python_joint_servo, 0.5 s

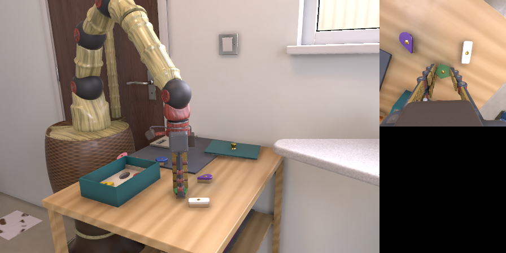R joints 13 24 30 83 -1 42 -51, 629 -141 31, 0 -1 -100, 62 -79 1, 39. Torso joints 113. Camera 1128 -768 436, -57 78 -27, 81 58 -3
arm.servo_j([0.229, 0.420, 0.526, 1.446, -0.010, 0.740, -0.884])
arm.gripper.move(0.039)
torso.move(0.113)

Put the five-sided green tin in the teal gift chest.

arm.servo_j([0.246, 0.346, 0.493, 1.473, 0.003, 0.827, -0.812])
arm.gripper.move(0.033)
